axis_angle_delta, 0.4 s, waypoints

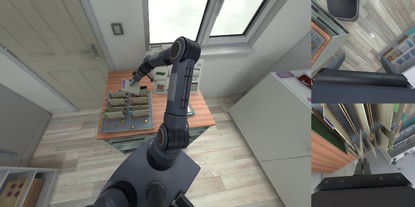R 537 -329 187, 36 55 -75, -52 79 33, 3. L 471 358 301, 0 0 -100, 0 100 0, 110. Base. Head -46 56. Camera 23 -52 756, 39 -40 -83, -72 -69 0

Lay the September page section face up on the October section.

right position: -7.7 -10.3 0.8; rotation: 0.79 0.11 -0.60 25.9; gripper: 0.0
left position: 0.0 0.0 0.0; rotation: 0.39 -0.92 -0.01 0.1
base: 0.0 0.0 0.0
head: 0.1 0.0
